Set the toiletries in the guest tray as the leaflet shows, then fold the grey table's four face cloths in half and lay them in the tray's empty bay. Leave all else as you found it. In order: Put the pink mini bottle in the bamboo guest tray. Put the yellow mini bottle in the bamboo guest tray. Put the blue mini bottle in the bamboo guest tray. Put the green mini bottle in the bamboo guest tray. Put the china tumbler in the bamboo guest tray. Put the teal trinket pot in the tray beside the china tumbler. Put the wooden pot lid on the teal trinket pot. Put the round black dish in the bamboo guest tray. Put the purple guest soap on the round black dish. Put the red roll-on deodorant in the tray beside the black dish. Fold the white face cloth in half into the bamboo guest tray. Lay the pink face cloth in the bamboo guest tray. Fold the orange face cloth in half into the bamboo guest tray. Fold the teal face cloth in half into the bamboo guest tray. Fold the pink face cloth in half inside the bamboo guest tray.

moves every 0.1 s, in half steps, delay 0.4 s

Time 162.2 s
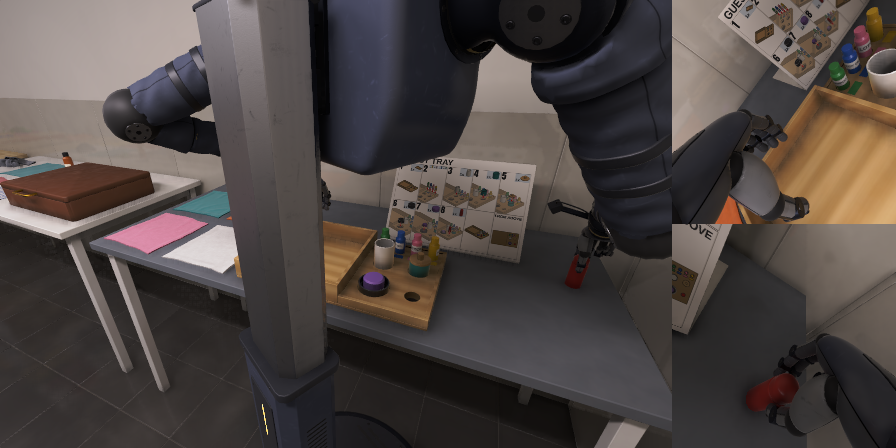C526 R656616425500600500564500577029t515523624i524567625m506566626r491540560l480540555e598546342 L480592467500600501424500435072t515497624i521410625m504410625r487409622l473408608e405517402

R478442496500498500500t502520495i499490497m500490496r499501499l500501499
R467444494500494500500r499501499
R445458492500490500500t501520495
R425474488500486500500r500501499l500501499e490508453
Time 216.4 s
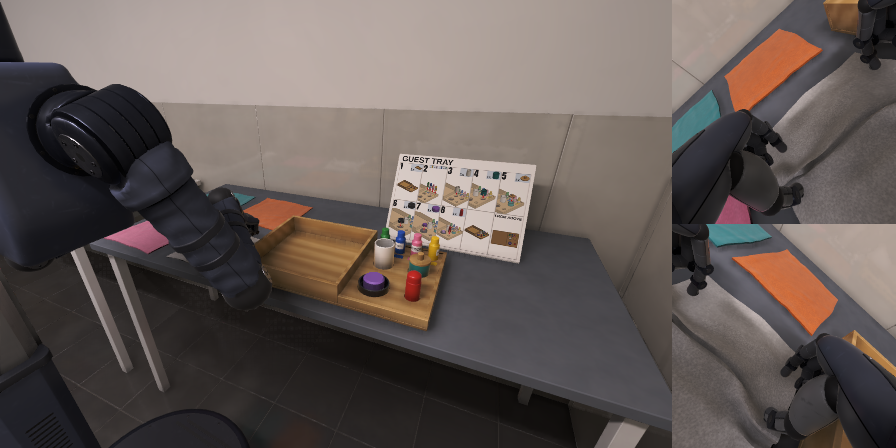C526 R420623475493600505523497597026t515518624i515574625m506544574r490540566l478539560e454593378 L380623493508600497440503420026t515481624i515425626m506456574r490460566l479461560e308598421

R524496557513500494500 L525498551514498492500
R521498551511500496500 L524500545511498494500
R519504542509500496500 L520504536509500496500
R513510531507500497500 L513510527507500497500
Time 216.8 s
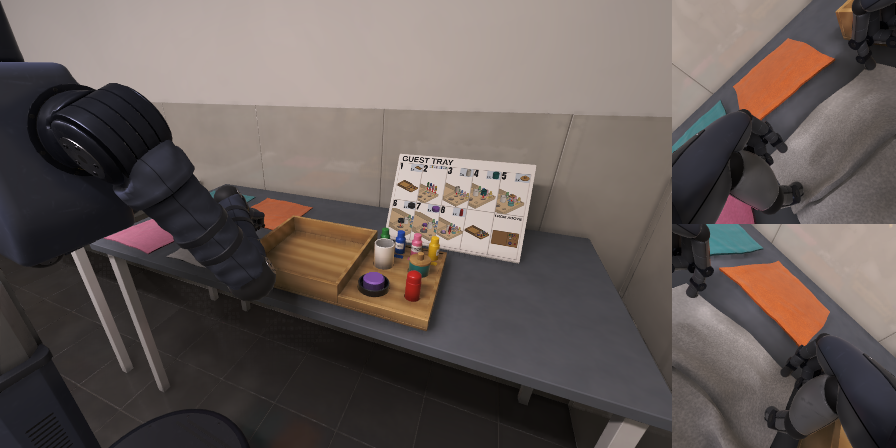C526 R425622485497599513522488597026t515519624i515574625m506544574r490540566l478539560e454591383 L384622503512599505440511421025t515481624i515425626m506456574r490460566l479461560e312598426

R509516520 L507518518
R506520511 L506518511
R503518507 L505516507
R501514504 L501514504
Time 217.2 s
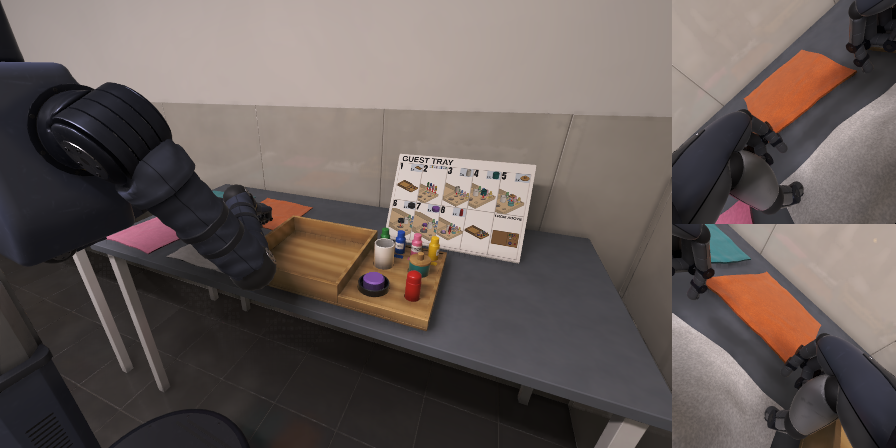C526 R429622496500598520521481596026t515519624i515574625m506544574r490540566l478539560e453589388 L389622512515598512441519421025t515481624i515425626m506456574r490460566l479461560e315598430

R500512502 L500512502
R502512502 L500510502
R504506509 L504506509
R509502518 L507502516
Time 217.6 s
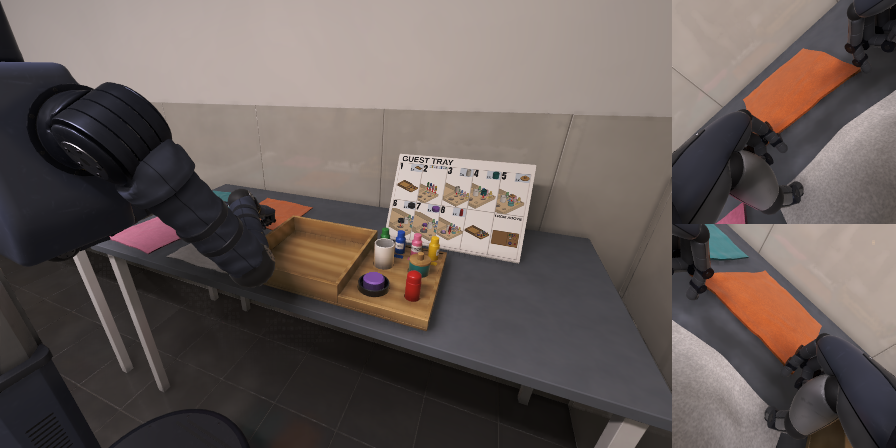C526 R430626498500598521521480596026t515519624i515574625m506544574r490540566l478539560e452589389 L390626515516598513441520421025t515481624i515425626m506456574r490460566l479461560e316598431

R512502523 L511502520
R512502523t500502500 L510502522
R510504522t500504500 L510504524t499498500
R510502522 L510502522t499497500
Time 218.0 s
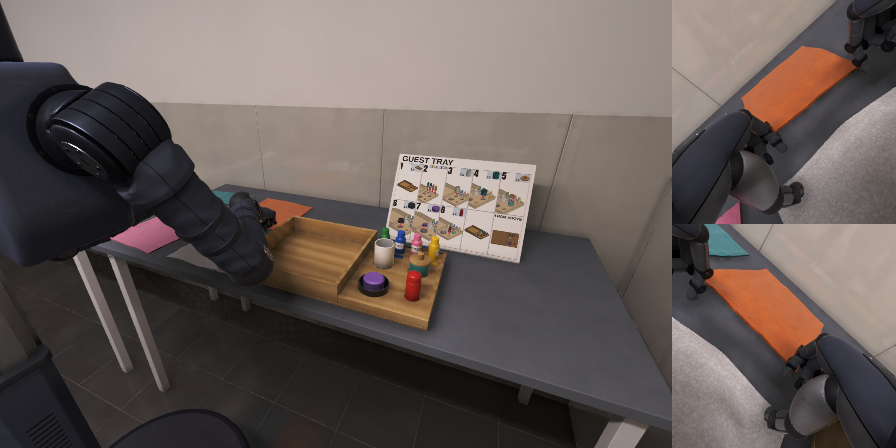C526 R431627499500598521521480596026t515518624i515574625m506544574r490540566l478539560e452589390 L391627516516598513441520422026t515482624i515425626m506456574r490460566l479461560e317598432

R512502525t500506500 L510502522t499496500
R512504523t499506500 L510502522t499495500
R509502520 L509504520
R507502516 L505502515
